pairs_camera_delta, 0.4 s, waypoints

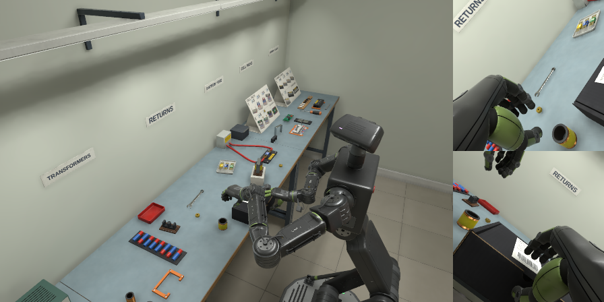R 217 281 1661, -58 58 58, -75 -65 -10, 53, tips 15 13 124, 21 81 126, 4 80 126, -12 80 121, -28 82 110. L 29 246 1518, -25 72 65, 54 66 -52, 29, tips 15 -25 124, 22 -69 125, 4 -69 125, -13 -70 122, -28 -71 110. Base. Camera 1185, -1 -86 -52

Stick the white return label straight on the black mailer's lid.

R: position x=-32 y=-2 z=+17 rotation rx=-0.4 ry=-0.2 rz=+0.3 index index_x=+0 index_y=+0 index_z=+0 middle middle_x=+0 middle_y=+0 middle_z=+0 ring ring_x=+0 ring_y=+0 ring_z=+0 little little_x=+0 little_y=+0 little_z=+0 | L: position x=+0 y=+0 z=+0 grip=-1 thumb thumb_x=+0 thumb_y=+0 thumb_z=+0 index index_x=+0 index_y=+0 index_z=+0 middle middle_x=+0 middle_y=+0 middle_z=+0 ring ring_x=+0 ring_y=+0 ring_z=+0 little little_x=+0 little_y=+0 little_z=+0 | base forward=+0 left=+0 turn_left=+0.0
